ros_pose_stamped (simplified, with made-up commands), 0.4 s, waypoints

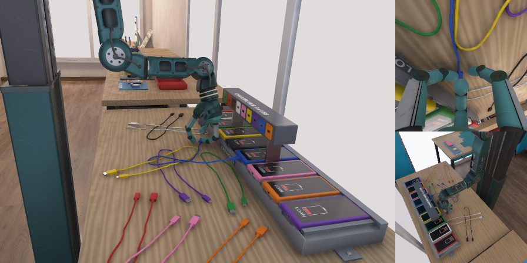R 371 -15 13, -11 26 -96, -47 84 28, 24, tips 0 -15 139, 21 12 151, 19 -11 99. Base. Camera 61 -925 412, 29 89 -36, 95 -30 4
pose: {position: {x: 0.3707, y: -0.0145, z: 0.0133}, orientation: {x: 0.246, y: -0.959, z: -0.140, w: 0.019}}
gripper: {position: 0.0242}
thumb: {thumb_x: 0.0000, thumb_y: -0.0152, thumb_z: 0.1393}
index: {index_x: 0.0212, index_y: 0.0122, index_z: 0.1513}
middle: {middle_x: 0.0186, middle_y: -0.0107, middle_z: 0.0992}
base: {forward: 0.0000, left: 0.0000, turn_left: 0.000}

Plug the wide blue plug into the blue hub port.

pose: {position: {x: 0.3656, y: -0.0107, z: 0.0153}, orientation: {x: 0.246, y: -0.959, z: -0.140, w: 0.019}}
gripper: {position: 0.0303}
thumb: {thumb_x: 0.0000, thumb_y: -0.0250, thumb_z: 0.1450}
index: {index_x: 0.0213, index_y: 0.0123, index_z: 0.1513}
middle: {middle_x: 0.0186, middle_y: -0.0110, middle_z: 0.0990}
